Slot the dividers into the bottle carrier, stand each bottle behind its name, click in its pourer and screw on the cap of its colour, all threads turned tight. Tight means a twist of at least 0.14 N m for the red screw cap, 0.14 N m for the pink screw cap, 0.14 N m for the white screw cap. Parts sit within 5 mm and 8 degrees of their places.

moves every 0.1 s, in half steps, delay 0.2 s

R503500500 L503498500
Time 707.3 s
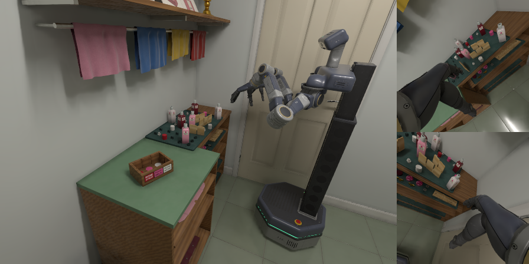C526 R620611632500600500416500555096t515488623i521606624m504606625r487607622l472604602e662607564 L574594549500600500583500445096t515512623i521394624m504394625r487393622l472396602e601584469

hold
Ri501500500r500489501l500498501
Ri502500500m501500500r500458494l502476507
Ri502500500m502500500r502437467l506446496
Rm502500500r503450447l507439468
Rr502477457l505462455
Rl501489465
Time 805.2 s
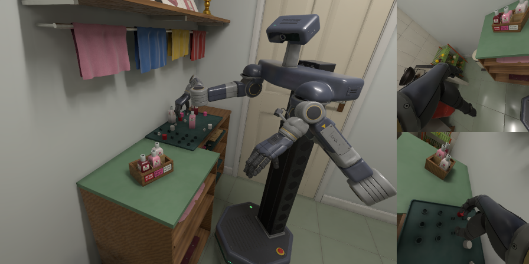C526 R482623566500600499425500434037t515521624i523573625m506573625r490540566l478539560e503569516 L560603393500600500596500527096t515512623i521394624m504394625r487393622l472396602e638601370

R536504599501482498500e502450615
R537504597501482498500e513454611
R539504595500484500500e524458610
R532504585502486501500e529470595
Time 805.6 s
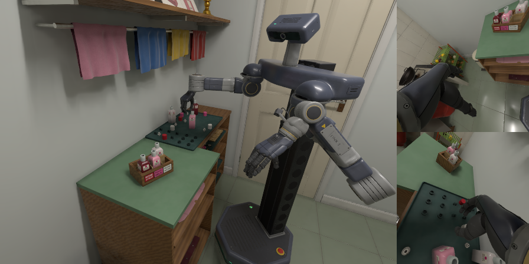C526 R490624588500600500435500424037t515521624i523573625m506573625r490540566l478539560e503558541 L560603393500600500596500527096t515512623i521394624m504394625r487393622l472396602e638601371

R524506563502490501500e524488569
R517506537500494500500e516502541
R507502513e507500516
R502500501
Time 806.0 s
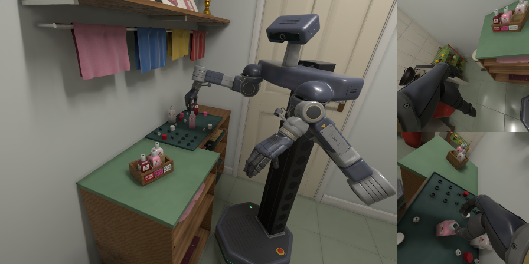C526 R496625604500600500443500418037t515521624i523573625m506573625r490540566l478539560e508555558 L560602393500600500596500527096t515512623i521394624m504394625r487393622l472396602e638601371

hold
hold
hold
hold
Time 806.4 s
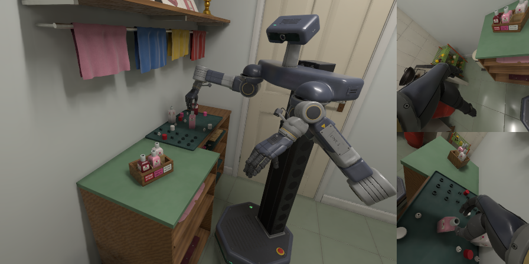C526 R496625605500600500443500418037t515521624i523573625m506573625r490540566l478539560e509555558 L560603393500600500596500527096t515512623i521394624m504394625r487393622l472396602e638601370

R503500497
hold
hold
hold
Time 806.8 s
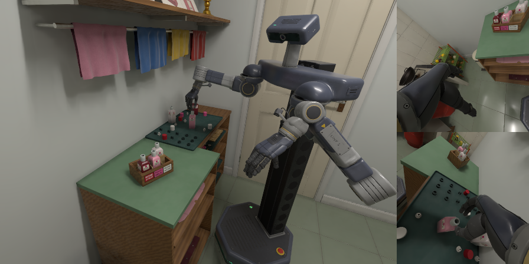C526 R496626605500600500443500418037t515521624i523573625m506573625r490540566l478539560e509555558 L560603393500600500596500527096t515512623i521394624m504394625r487393622l472396602e638601370

R501518498
R501536498
R503544500502498501500
R502540501
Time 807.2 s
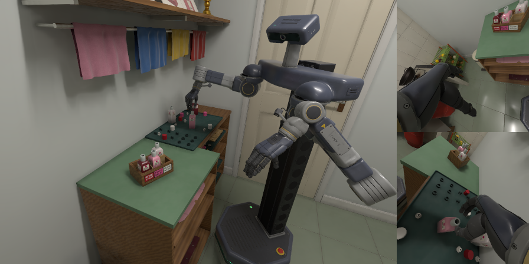C526 R496628605500600500443500418037t515521624i523573625m506573625r490540566l478539560e508557558 L560603393500600500596500527096t515512623i521394624m504394625r487393622l472396602e638601370

R503524500
hold
hold
R501498498
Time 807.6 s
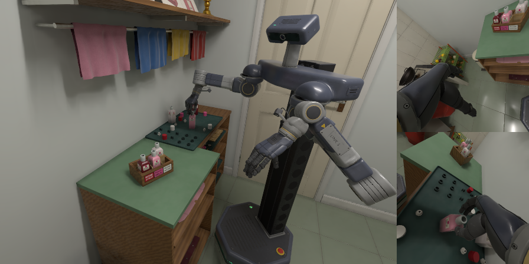C526 R496635605500600500444500417037t515521624i523573625m506573625r490540566l478539560e508561559 L560602393500600500596500527096t515512623i521394624m504394625r487393622l472396602e638601370

hold
hold
Rt500505500i500496500m500495500
hold
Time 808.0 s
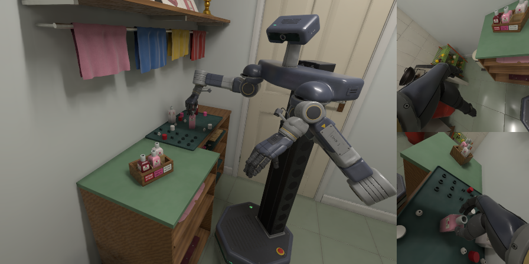C526 R496635605500600500444500417037t515521624i523573625m506573625r490540566l478539560e508561558 L560603393500600500596500527096t515512623i521394624m504394625r487393622l472396602e638601370

Rt500505500i500496500m500495500
Rt500505500i500496500m500495500
Rt500504500i500496500m500495500
Rt500504500i500496500m500495500
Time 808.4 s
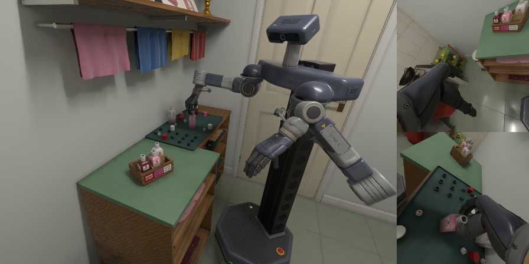C526 R496635605500600500444500417027t515526624i523569625m506567625r490540566l478539560e508561558 L560603393500600500596500527096t515512623i521394624m504394625r487393622l472396602e638601370

Rt500499500i500496500m500495500
Rt500499500i500496500m500495500
Ri500495500m500499500
Ri500495500
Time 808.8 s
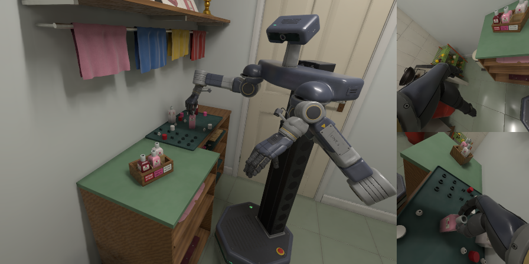C526 R496635605500600500444500417020t515527625i523564625m506562626r490540566l478539560e508561558 L560602393500600500596500527096t515512623i521394624m504394625r487393622l472396602e638601370

Ri500495500
Rt500505499i500499499m500497499
Rt501511498i499497499m500494498r500500498l501501498
Rt501515496i499495498m500492497r500500497
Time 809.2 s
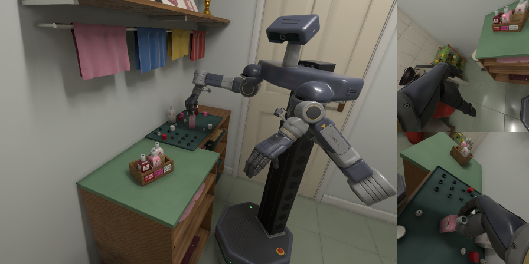C526 R496635604500600500444500417019t515527625i524559626m506561626r490540566l478539560e508561558 L560603393500600500596500527096t515512623i521394624m504394625r487393622l472396602e638601370

R501488496500502500500i499494498l501500497
R496468486i499493498m499491497r500500497l501500497
R486450463500506500500t501514496m499490496r500500497e487460459
R476440434500510500500t501515495i499492497r500500497l500500498e481450428
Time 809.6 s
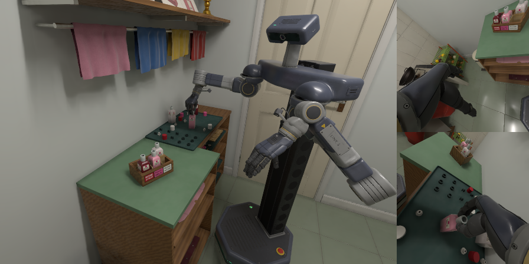C526 R496634604500600500443500418016t515530624i524560625m507561626r490540563l479539557e508559557 L560602393500600500596500527096t515512623i521394624m504394625r487393622l472396602e638601370

R468442412500512500500t501518495i499492497m500489495r500500497l500500498e480454407
R463452403500514500500t501518494l500500498e486458399
R461462402500514500500r500501497l500501498e496456397
R463466403500514500500l500501498e505460399
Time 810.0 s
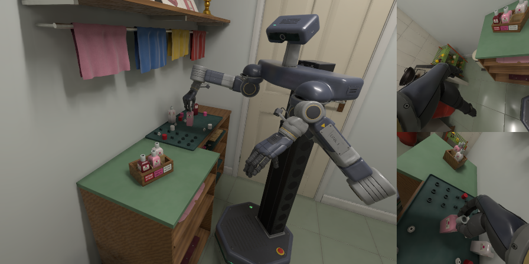C526 R489623589500600501437500422015t515529624i524558625m506560626r490540560l479539554e504549538 L560602393500600500596500527096t515512623i521394624m504394625r487393622l472396602e638601371

R464468401498514499500e512464399
R464468401497514500500e519468403
R461468402499514502500r499501499l500501499e528470402
R461470402500514500500e537472404
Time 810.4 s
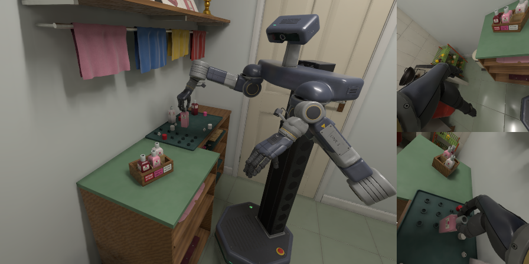C526 R481616567500600500429500430015t515530624i524558625m507560626r490541557l479540552e507541516 L560602393500600500596500527096t515512623i521394624m504394625r487393622l472396602e638601371

R463470403500514500500e539488403
R463468403499514502500r500502499e542506403
R461470402499514502500e549500411
R460470403500516500500e551508418
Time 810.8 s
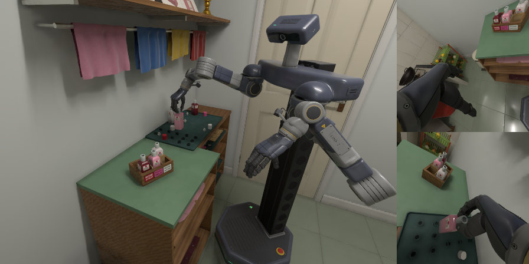C526 R472610545500600500422500438015t515530624i524558625m507560626r490542557l478541551e515538494 L560603393500600500596500527096t515512623i521394624m504394625r487393622l472396602e638601370

R461468405500516500500e553522419
R463470403500514500500e554518430
R461470402499514502500
R461470405499514502500e548528446
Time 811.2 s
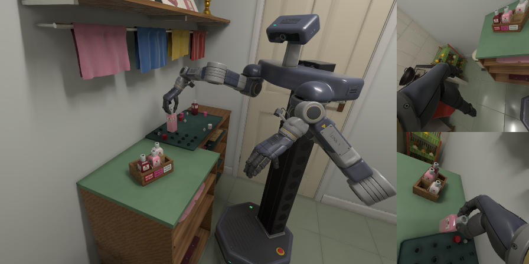C526 R463604523500600500415500448015t515530624i524558625m507560626r490543556l478541551e527541477 L560603392500600500596500527096t515512623i521394624m504394625r487393622l472396602e638601371

R461468405499514502500
R461470405500514500500m499488494
R463472403500516500500
R463476403499516502500e528516479
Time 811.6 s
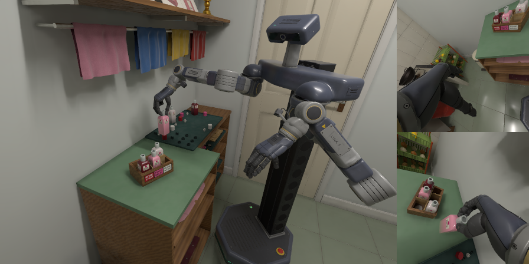C526 R454597501500600500410499457015t515530624i524558625m507560626r490543556l478541551e537546468 L560603392500600500596500527096t515512623i521394624m504394625r487393622l472396602e638601371

R461488405499516502500e517518485
R460508406499514502500e510532488
R468540422499512502500e502538491
R481574451500508500500e501546493
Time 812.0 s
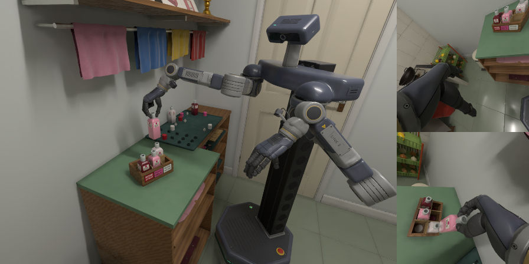C526 R445595479500600500405500467015t515530624i524558625m506560626r490543556l478541551e541551464 L560603392500600500596500527096t515512623i521394624m504394625r487393622l472396602e638601371

R492582478500506500500e499548494
R498568496e504540495
R503542503e501524498
R503516505499500502500e500510500
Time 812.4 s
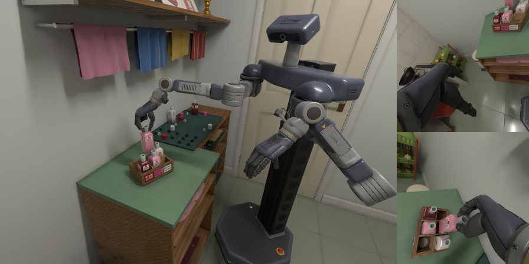C526 R441610469500600501404500473015t515530624i524558625m506560626r490543556l478541551e541560462 L560603392500600500596500527096t515512623i521394624m504394625r487393622l472396602e638601371

Re500504500
hold
hold
R499500504499498502500
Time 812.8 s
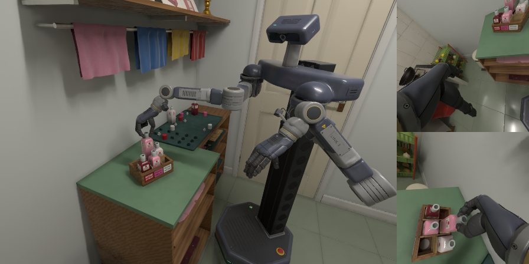C526 R441614469499600500404499473015t515530624i524558625m506560626r490543556l478541551e541562462 L560603392500600500596500527096t515512623i521394624m504394625r487393622l472396602e638601371

R499502504499496502500
R499504504
R500504503
R502506501
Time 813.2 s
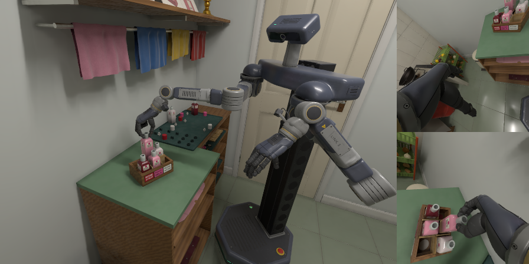C526 R441615469498600500404498471015t515530624i524558625m506560626r490543556l478541551e541562462 L560603392500600500596500527096t515512623i521394624m504394625r487393622l472396602e638601371

R504506501
R506506499
R507506498
R506510499
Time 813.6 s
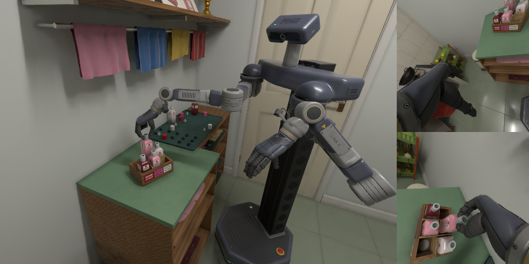C526 R441617469498600500404498471014t515530624i524558625m506560626r490543556l478541551e541564462 L560603392500600500596500527096t515512623i521394624m504394625r487393622l472396602e638601371

R504512501
R502516504e496504502
R500520503e492504504
R499530504
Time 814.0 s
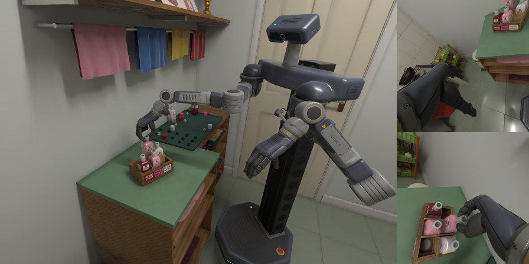C526 R441621468498600500404498471015t515530624i524558625m506560626r490543556l478541551e541565462 L560603392500600500596500527096t515512623i521394624m504394625r487393622l472396602e638601371

R501538506
R502542504
R502540501
R502528501
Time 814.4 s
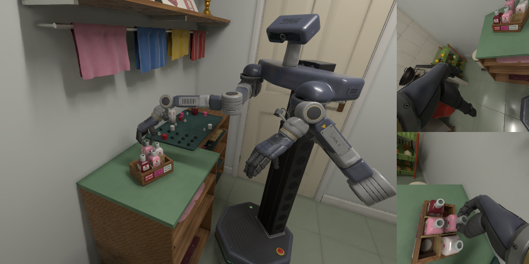C526 R441628469499600500404498471014t515530624i524558625m506560626r490543556l478541551e541569463 L560603392500600500596500527096t515512623i521394624m504394625r487393622l472396602e638601371

R503514503
R503502503
hold
hold
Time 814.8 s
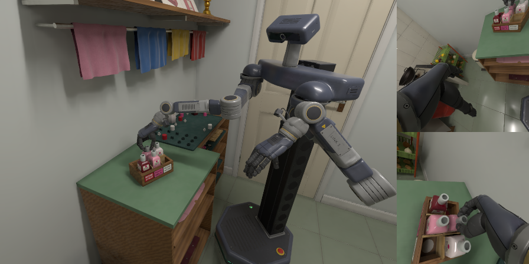C526 R441634469498600500404498471014t515530624i524558625m506560626r490543556l478541551e541572463 L560603392500600500596500527096t515512623i521394624m504394625r487393622l472396602e638601371

hold
hold
hold
R502496504
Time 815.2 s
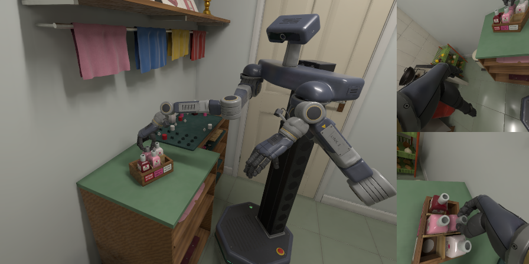C526 R441634469498600500404498471014t515530624i524558625m506560626r490543556l478541551e541572463 L560603392500600500596500527096t515512623i521394624m504394625r487393622l472396602e638601371

hold
hold
hold
R500498503t501509498i499497499m500494497
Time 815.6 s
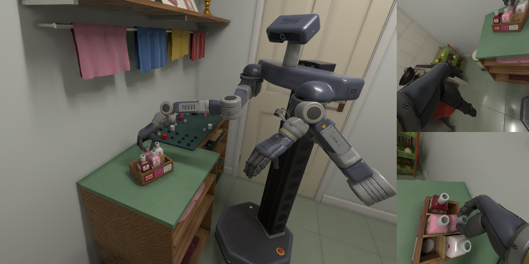C526 R441634469498600500404498471014t515530624i524558625m506560626r490543556l478541551e541572463 L560603392500600500596500527096t515512623i521394624m504394625r487393622l472396602e638601371

Rt499500500i500499500m500499500
Rt500499500i500502500m500501500
Rt500498500i500503500m500503500
R503498503t500497500i500504500m500504500
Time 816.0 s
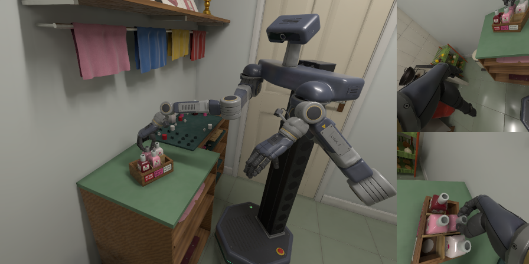C526 R441634469498600500404498471017t515528625i524559625m507561626r490543556l478541551e540572463 L560603392500600500596500527096t515512623i521394624m504394625r487393622l472396602e638601371

Rt500493500i500510500m500510499r500499502l500499502
Ri500511500m500510499r500497503l500499504
Rt500496500r500499505l500499503
Rr500499503l501499505
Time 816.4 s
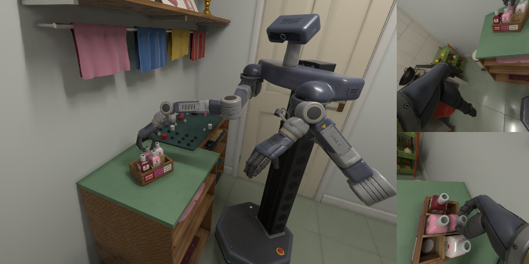C526 R441634469498600500404498471029t515523625i524567625m507568626r490542557l478541552e541572463 L560603392500600500596500527096t515512623i521394624m504394625r487393622l472396602e638601371

Rr500500502l501499504
R503488505r500500502l501499504e498486499
R502466510r500500502l500500502
R507448526500504500500r500500502
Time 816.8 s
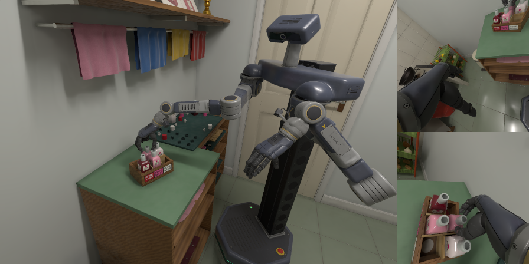C526 R441634469498600500404498471037t515521624i524573625m507573625r490541561l479539558e541571463 L560603392500600500596500527096t515512623i521394624m504394625r487393622l472396602e638601371

R517440555500512500500r500500502
R526448580498518499500r500500502
R529464595498520499500r500500502e500474500
R529482601500522500500e496482502
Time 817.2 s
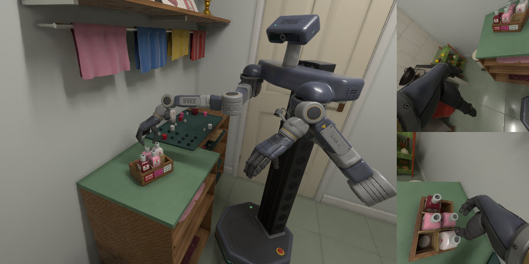C526 R443623477498600500403498477037t515520624i524573625m507573625r490541564l478539559e542565462 L560603392500600500596500527096t515512623i521394624m504394625r487393622l472396602e638601370

R530494604500522500500e492492504
R531500605500522500500e485498509
R531502605501524498500e481500511
R532502603501524498500e475502516
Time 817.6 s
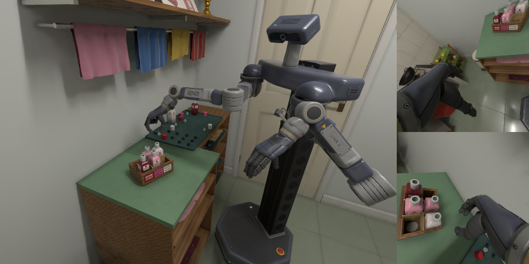C526 R450620499498600499400498494037t515520624i524573625m507573625r490541565l478539559e540563463 L560603392500600500596500527096t515512623i521394624m504394625r487393622l472396602e638601371

R531502605500522500500e468502520
R531502605500522500500e466500524
R530502604500522500500e463502527
R530502604501522498500e459502531
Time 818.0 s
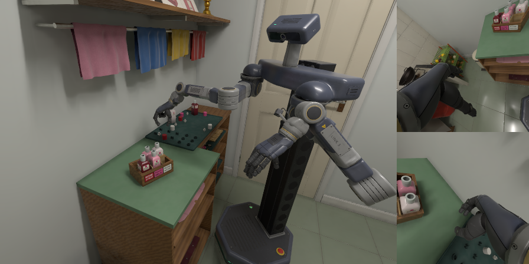C526 R456620522498600500401498511037t515520624i524573625m507573625r490541565l478539559e534563467 L560603392500600500596500527096t515512623i521394624m504394625r487393622l472396602e638601371

R530502604501524498500e457502537
R532500603500524500500e455504540
R532502603500522500500e455504546
R531502605500522500500e453504552
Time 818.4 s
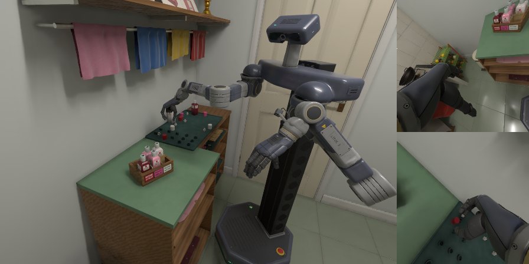C526 R463621547499600500405499531037t515520624i524573625m507573625r490541565l478539559e524563475 L560603392500600500596500527096t515512623i521394624m504394625r487393622l472396602e638601371

R531502605500522500500e454504558
R531500602500522500500e457504560
R531502602500524500500e458504564
R532502603501524498500e463504568
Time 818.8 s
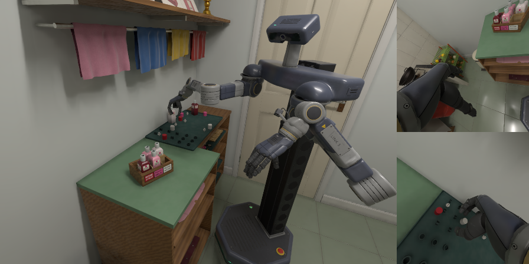C526 R469621567499600500410499544037t515520624i524573625m507573625r490541565l478539559e514564487 L560603392500600500596500527096t515512623i521394624m504394625r487393622l472396602e638601371

R531502602501522498500e465506575
R531502602500522500500e469506573
R531502602500524500500e474506577
R531500602500524500500e479504580
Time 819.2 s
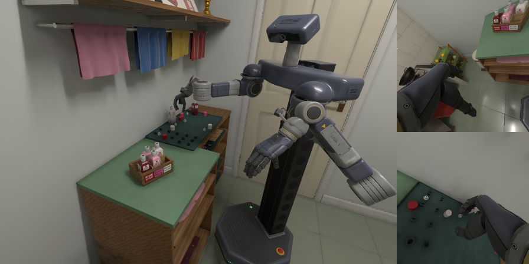C526 R475622590500600500419500559037t515520624i524573625m507573625r490541565l478539559e506564504 L560603393500600500596500527096t515512623i521394624m504394625r487393622l472396602e638601371

R531500602500522500500e483504581
R531502602502522501500e489506584
R531502602502522501500e494506580
R531502602500522500500e499506584
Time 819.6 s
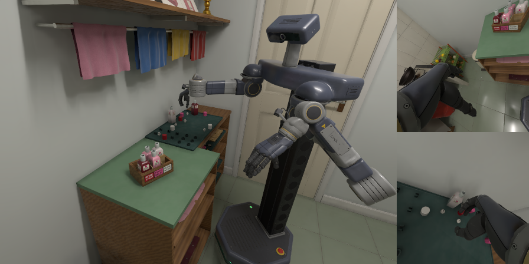C526 R482622612500600499431500572037t515520624i524573625m507573625r490541565l478539559e502565522 L560603393500600500596500527096t515512623i521394624m504394625r487393622l472396602e638601371

R532502603500524500500e505508583
R531500602502524501500e510508583
R532500600503522500500e516510582
R532500600501522498500e522508584
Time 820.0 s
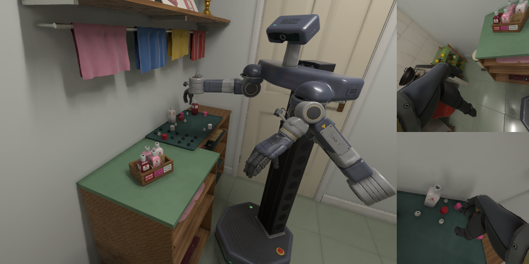C526 R488623635500600499445501584037t515520624i524573625m507573625r490541565l478539559e503567541 L560603393500600500596500527096t515512623i521394624m504394625r487393622l472396602e638601371

R532500600500524500500
R532500600502524501500
R530504599502522501500
R526506585502518501500
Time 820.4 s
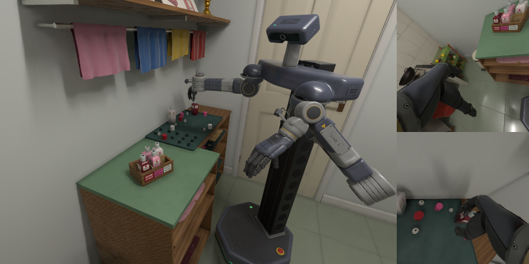C526 R495623658501600499461501592037t515520624i524573625m507573625r490541565l478539559e509569561 L560602393500600500596500527096t515512623i521394624m504394625r487393622l472396602e638601370

R520508565502514501500
R513506538502510501500
hold
hold
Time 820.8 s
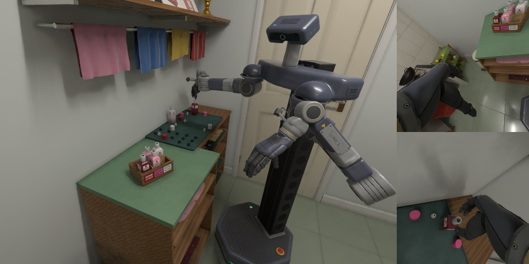C526 R500625675500600499473501596037t515520624i524573625m507573625r490541565l478539559e518572574 L560602393500600500596500527096t515512623i521394624m504394625r487393622l472396602e638601370

R500496497
hold
hold
hold
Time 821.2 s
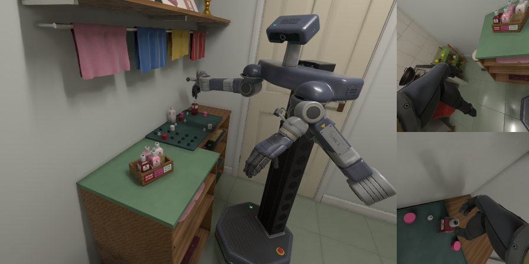C526 R500625676500600500474500596037t515520624i524573625m507573625r490541565l478539559e518572575 L560603393500600500596500527096t515512623i521394624m504394625r487393622l472396602e638601370

hold
R502498494
hold
hold
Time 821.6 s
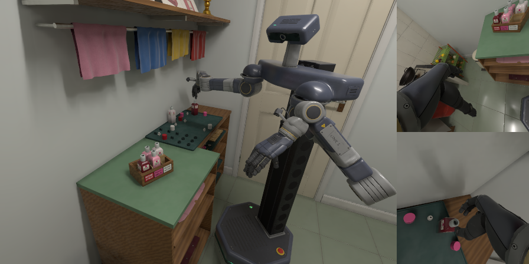C526 R500625676500600500474500596037t515520624i524573625m507573625r490541565l478539559e518572574 L560602393500600500596500527096t515512623i521394624m504394625r487393622l472396602e638601370

hold
R503516500e502504501
R503536500e503512503
R503544500e504518501
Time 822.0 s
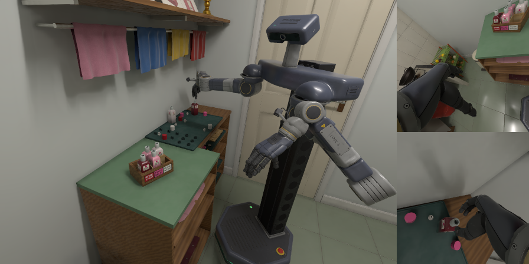C526 R500626675500600500474500596037t515520624i524573625m507573625r490541565l478539559e518572574 L560602393500600500596500527096t515512623i521394624m504394625r487393622l472396602e638601370

R503540500
R501522498
R501506498
hold
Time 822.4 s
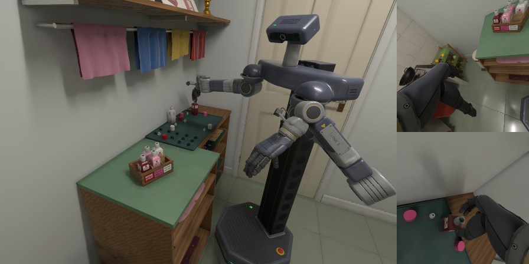C526 R500635675500600500474500596037t515520624i524573625m507573625r490541565l478539559e519576574 L560602393500600500596500527096t515512623i521394624m504394625r487393622l472396602e638601370

hold
Rt500505500i500496500m500496500
Ri500495500
Rt500505500m500495500
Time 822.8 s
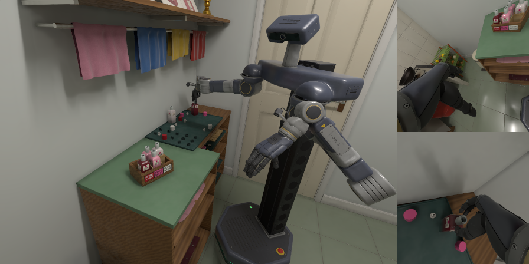C526 R500635675500600500474500596037t515521624i524573625m507573625r490541565l478539559e519576574 L560602393500600500596500527096t515512623i521394624m504394625r487393622l472396602e638601370

Rt500505500i500495500m500495500
Rt500504500i500495500m500495500
Rt500504500i500495500m500495500
Rt500500499i499495500m500495500
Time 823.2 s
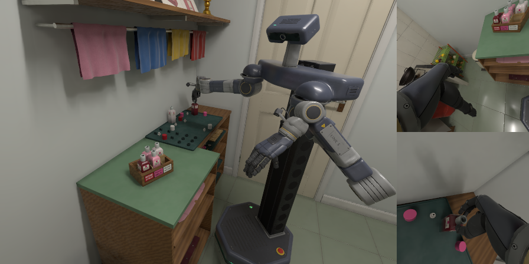C526 R500635675500600500474500596024t515527625i524566625m507567625r490541565l478539559e519576574 L560602393500600500596500527096t515512623i521394624m504394625r487393622l472396602e638601370

Rt500499500i500495500m500495500
R503498500i500495500m500495500
Ri500495500m500495500
Rt500505499i499499499m500499499
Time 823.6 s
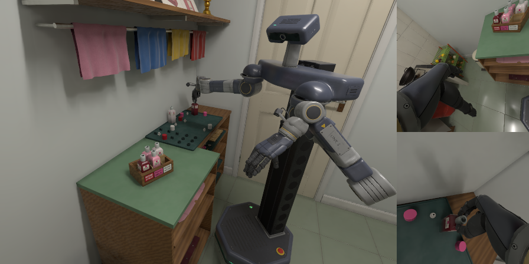C526 R500635675500600500474500596019t515527624i524561626m507561625r490541565l478539559e519576574 L560602393500600500596500527096t515512623i521394624m504394625r487393622l472396602e638601370

Rt501513497i499497498m499497498r500500498l501500498
Rt502520494i498494497m499494496r500500497
Rt502519494i498491497m499492496l501500497
R503494497t501518495i498490497m500491496r500500497
